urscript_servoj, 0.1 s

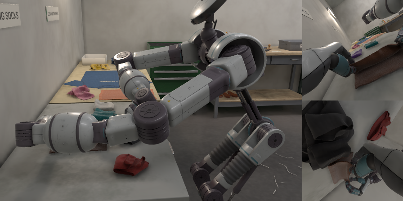R joints 110 19 -105 121 14 -75 -15, 654 134 860, 94 -18 -29, -1 84 -55, 0, tips 22 51 152, 30 72 154, 6 68 152. L joints 96 32 -66 50 140 -78 -88, 867 142 859, -7 -56 -82, 0 83 -56, 0, tips 22 -50 152, 30 -70 154, 6 -66 153. Torso joints 392. Base. Camera 586 1332 1394, -12 -95 -30, -99 12 1
servoj([1.9170, 0.3372, -1.8407, 2.1173, 0.2451, -1.3173, -0.2698]) # right
rq_move(255) # right
set_thumb([0.022, 0.051, 0.152]) # right
set_index([0.030, 0.072, 0.154]) # right
set_middle([0.006, 0.068, 0.152]) # right
servoj([1.6762, 0.5626, -1.1514, 0.8730, 2.4420, -1.3554, -1.5380]) # left
rq_move(255) # left
set_thumb([0.022, -0.050, 0.152]) # left
set_index([0.030, -0.070, 0.154]) # left
set_middle([0.006, -0.066, 0.153]) # left
set_torso([0.392])
set_base([0.000, 0.000, 0.0000])

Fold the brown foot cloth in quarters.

servoj([1.9032, 0.2987, -1.8496, 2.0811, 0.2377, -1.3244, -0.2695]) # right
set_thumb([0.023, 0.059, 0.149]) # right
set_index([0.029, 0.064, 0.151]) # right
servoj([1.6504, 0.5520, -1.1195, 0.8096, 2.4681, -1.4040, -1.5935]) # left
set_thumb([0.023, -0.062, 0.148]) # left
set_index([0.029, -0.061, 0.151]) # left
set_middle([0.006, -0.064, 0.152]) # left
